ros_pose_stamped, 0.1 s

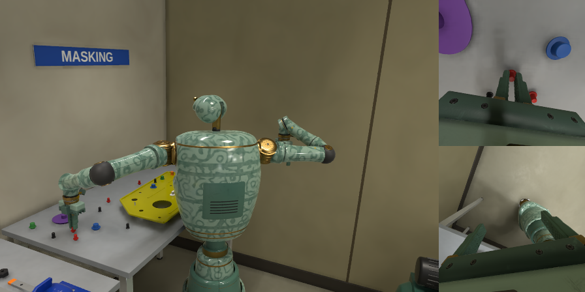R 284 -428 242, -1 -1 -100, -98 -18 1, 110. L 63 646 31, 0 0 -100, -58 -81 0, 12. Base. Camera -1403 291 794, 95 -20 -26, -20 -98 3
right_pose: {position: {x: 0.2839, y: -0.4284, z: 0.2417}, orientation: {x: 0.767, y: -0.641, z: -0.003, w: 0.006}}
right_gripper: {position: 0.1100}
left_pose: {position: {x: 0.0628, y: 0.6455, z: 0.0307}, orientation: {x: -0.952, y: 0.307, z: 0.001, w: 0.002}}
left_gripper: {position: 0.0116}
base: {forward: 0.0000, left: 0.0000, turn_left: 0.000}

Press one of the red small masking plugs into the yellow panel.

right_pose: {position: {x: 0.2841, y: -0.4285, z: 0.2417}, orientation: {x: 0.768, y: -0.640, z: -0.004, w: 0.006}}
left_pose: {position: {x: 0.0634, y: 0.6453, z: 0.0502}, orientation: {x: -0.952, y: 0.307, z: 0.001, w: 0.002}}
left_gripper: {position: 0.0000}
base: {forward: 0.0001, left: -0.0001, turn_left: 0.000}
